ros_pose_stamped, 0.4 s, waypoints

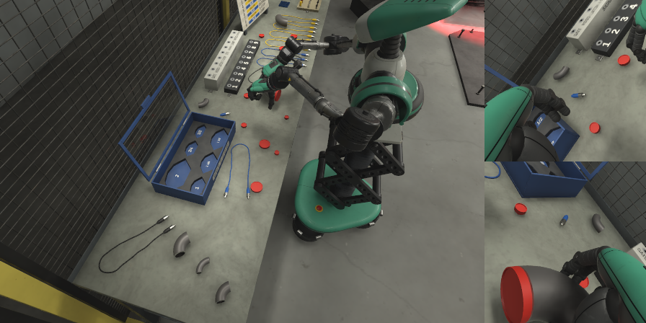R 481 -56 80, -2 6 -100, 84 54 2, 51, tips 14 17 124, 25 82 125, 4 84 126, -10 43 56, -22 42 51. L 472 174 197, 1 0 -100, -91 42 -1, 70, tips 15 -4 124, 24 -89 125, 6 -90 125, -10 -40 66, -21 -39 60. Base. Camera 299 1079 1020, 16 -58 -80, -96 -27 0
right_pose: {position: {x: 0.4810, y: -0.0564, z: 0.0804}, orientation: {x: -0.480, y: -0.877, z: -0.023, w: 0.024}}
right_gripper: {position: 0.0514}
right_thumb: {thumb_x: 0.0142, thumb_y: 0.0166, thumb_z: 0.1239}
right_index: {index_x: 0.0254, index_y: 0.0824, index_z: 0.1254}
right_middle: {middle_x: 0.0045, middle_y: 0.0836, middle_z: 0.1260}
right_ring: {ring_x: -0.0099, ring_y: 0.0427, ring_z: 0.0559}
right_little: {little_x: -0.0219, little_y: 0.0416, little_z: 0.0509}
left_pose: {position: {x: 0.4716, y: 0.1744, z: 0.1968}, orientation: {x: -0.537, y: 0.843, z: -0.002, w: 0.006}}
left_gripper: {position: 0.0704}
left_thumb: {thumb_x: 0.0152, thumb_y: -0.0041, thumb_z: 0.1245}
left_index: {index_x: 0.0237, index_y: -0.0894, index_z: 0.1252}
left_middle: {middle_x: 0.0060, middle_y: -0.0898, middle_z: 0.1251}
left_ring: {ring_x: -0.0097, ring_y: -0.0399, ring_z: 0.0658}
left_little: {little_x: -0.0211, little_y: -0.0395, little_z: 0.0596}
base: {forward: 0.0000, left: 0.0000, turn_left: 0.000}

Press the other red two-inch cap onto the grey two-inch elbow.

right_pose: {position: {x: 0.4789, y: -0.0590, z: 0.0430}, orientation: {x: -0.466, y: -0.885, z: -0.020, w: -0.004}}
right_gripper: {position: 0.0368}
right_thumb: {thumb_x: 0.0173, thumb_y: 0.0566, thumb_z: 0.1099}
right_index: {index_x: 0.0224, index_y: 0.0603, index_z: 0.1214}
right_middle: {middle_x: 0.0055, middle_y: 0.0613, middle_z: 0.1202}
right_ring: {ring_x: -0.0100, ring_y: 0.0429, ring_z: 0.0557}
right_little: {little_x: -0.0215, little_y: 0.0416, little_z: 0.0509}
left_pose: {position: {x: 0.4713, y: 0.1743, z: 0.1971}, orientation: {x: -0.538, y: 0.843, z: -0.003, w: 0.007}}
left_gripper: {position: 0.0709}
left_thumb: {thumb_x: 0.0151, thumb_y: -0.0038, thumb_z: 0.1243}
left_index: {index_x: 0.0237, index_y: -0.0900, index_z: 0.1252}
left_middle: {middle_x: 0.0060, middle_y: -0.0896, middle_z: 0.1251}
left_ring: {ring_x: -0.0098, ring_y: -0.0403, ring_z: 0.0655}
left_little: {little_x: -0.0217, little_y: -0.0395, little_z: 0.0590}
